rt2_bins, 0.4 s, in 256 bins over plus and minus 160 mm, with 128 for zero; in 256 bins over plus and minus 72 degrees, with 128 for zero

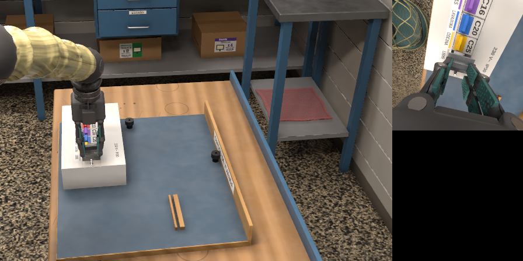R 646 -195 134, 0 -1 -100, 96 -30 0, 31. Camera 260 -1454 1050, 40 73 -55, 89 -46 4

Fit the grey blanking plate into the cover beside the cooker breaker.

0 128 129 121 128 128 128 207
